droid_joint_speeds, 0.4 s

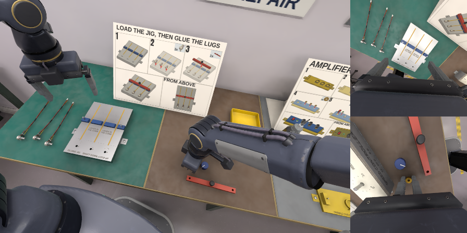R joints 13 42 30 118 -60 47 -22, 388 -134 16, 0 0 -100, -99 10 0, 16. L joints -23 3 -22 113 -21 65 48, 361 260 203, 0 0 -100, 62 -78 0, 110. Torso joints 536. Base. Camera 178 -111 575, 54 16 -83, 40 -91 8

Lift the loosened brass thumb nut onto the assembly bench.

[0.00, 0.00, 0.00, 0.00, 0.00, 0.00, 0.00, 0.71, 0.00, 0.00, 0.00, 0.00, 0.00, 0.00, 0.00, 0.00, 0.000, 0.000, 0.000, 0.000]
